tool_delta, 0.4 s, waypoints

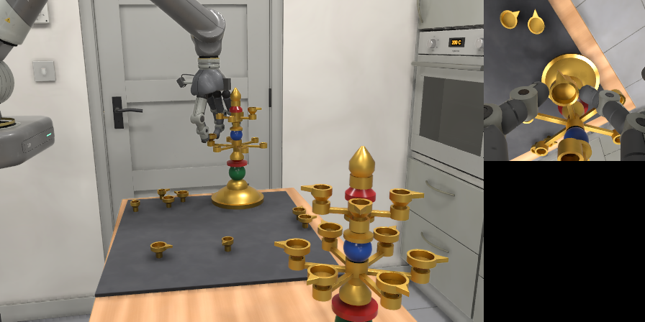R -90 235 1239, 0 100 0, 49 0 87, 34, tips 0 -30 176, 30 94 176, 0 28 178, -30 105 172. Base. Camera 438, 0 25 97, 100 2 0

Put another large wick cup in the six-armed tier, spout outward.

R515495481500500503510t500496500i500524486m500504500r500513491
